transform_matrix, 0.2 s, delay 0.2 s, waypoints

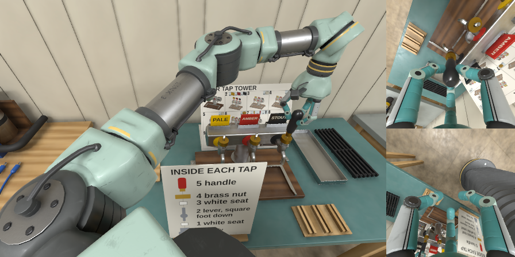R 396 -260 369, 0 0 -100, -79 62 0, 35, tips 0 -25 147, 22 13 147, -22 13 146. L 632 149 309, 0 0 -100, -39 92 0, 25, tips 0 20 146, 17 -10 146, -19 -10 146. Base. Head 45 42. Camera 86 58 670, 52 53 -67, 71 -71 0
right matrix: -0.615 -0.788 0.004 0.396 -0.788 0.615 0.002 -0.260 -0.004 -0.002 -1.000 0.369; gripper: 0.035; thumb: 0.000 -0.025 0.147; index: 0.022 0.013 0.147; middle: -0.022 0.013 0.146
left matrix: -0.923 -0.385 -0.002 0.632 -0.385 0.923 0.004 0.149 0.001 0.005 -1.000 0.309; gripper: 0.025; thumb: 0.000 0.020 0.146; index: 0.017 -0.010 0.146; middle: -0.019 -0.010 0.146
base: 0.000 0.000 0.000
head: 0.784 0.732

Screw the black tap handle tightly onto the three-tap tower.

right matrix: -0.615 -0.788 0.004 0.396 -0.788 0.615 0.001 -0.260 -0.003 -0.002 -1.000 0.369; thumb: 0.000 -0.026 0.147; middle: -0.023 0.013 0.147
left matrix: -0.822 0.570 -0.001 0.632 0.570 0.822 0.000 0.148 0.001 0.000 -1.000 0.310; gripper: 0.010; thumb: 0.000 0.006 0.140; index: -0.001 0.000 0.136; middle: 0.000 0.000 0.136
